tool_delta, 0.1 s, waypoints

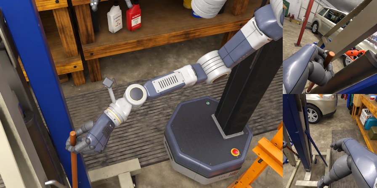R -97 506 779, 6 76 -64, -100 5 -4, 96, tips 15 -12 123, 21 106 124, 4 106 125, -13 107 122, -28 104 102. L -208 667 354, -92 36 -15, -8 22 97, 0, tips 18 -45 107, 19 -53 110, 6 -45 63, -10 -43 56, -22 -42 51. Camera 1658, 0 78 62, 100 0 0

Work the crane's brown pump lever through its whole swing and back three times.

R500499500500500500500 L476509462505516502500t503481486i504517486m500500500r500500500l500500500
